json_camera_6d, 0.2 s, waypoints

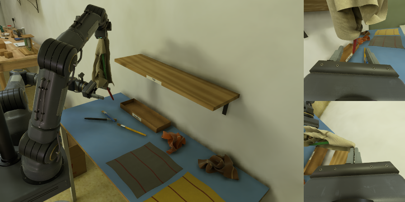R -233 -342 1105, -4 -1 100, 4 -100 -1, 2. L -274 -46 1307, 94 27 -21, -34 67 -66, 70. Base. Camera 784, 6 -88 -48
{"right": {"position": [-0.233, -0.342, 1.105], "rotation": [-0.998, -0.041, -0.045, 0.042, -0.999, -0.009], "gripper": 0.002}, "left": {"position": [-0.274, -0.046, 1.307], "rotation": [0.030, -0.689, -0.724, -0.339, 0.675, -0.656], "gripper": 0.070}, "base": [0.000, 0.000, 0.000]}

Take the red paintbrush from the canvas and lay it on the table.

{"right": {"position": [-0.233, -0.342, 1.105], "rotation": [-0.998, -0.041, -0.046, 0.041, -0.999, -0.010], "gripper": 0.000}, "left": {"position": [-0.238, -0.035, 1.299], "rotation": [0.029, -0.689, -0.724, -0.338, 0.675, -0.656], "gripper": 0.070}, "base": [0.001, 0.000, 0.000]}
